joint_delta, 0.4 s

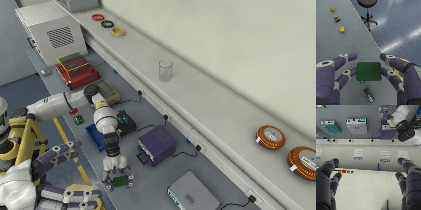R joints 132 59 -60 114 -84 97 131, 540 -363 683, 84 23 -49, -31 95 -8, 202, tips 29 -117 235, 29 116 235, -29 116 235, -29 -116 235. L joints 96 11 -88 93 -78 65 -104, 609 -208 97, -3 -47 -88, -99 10 -2, 78, tips 29 52 235, 29 -52 234, -29 -49 235, -29 55 235. Torso joints 572. Camera 733 -704 1350, 18 66 -73, 97 -26 0

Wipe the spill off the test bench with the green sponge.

R502497500496501504499500m500500500 L524616483644485482611501t500501500i500500500m500501499r500492499 T498
